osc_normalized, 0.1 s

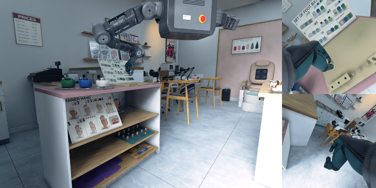R 544 -333 1260, 1 0 -100, 100 -1 1, 11, tips 17 29 107, 17 65 108, 7 44 74, -10 40 66. L 409 294 902, 0 1 -100, -88 -48 0, 7, tips 15 -31 124, 16 -60 126, 6 -44 65, -10 -42 58. Base. Camera -900 531 916, 96 -25 -15, -25 -97 0

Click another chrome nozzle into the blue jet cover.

[0.000, 0.000, 0.000, 0.000, 0.000, 0.000, 0.78, 0.000, 0.000, 0.000, 0.000, 0.000, 0.000, 0.000, 0.000, 0.000, 0.000, 0.000, 0.000, -0.062, 0.134, 0.018, -0.001, -0.002, -0.019, 1.00, 0.000, 0.000, 0.000, 0.000, 0.000, 0.000, 0.000, 0.000, 0.000, 0.000, 0.000, 0.000, 0.000, 0.000, 0.000]
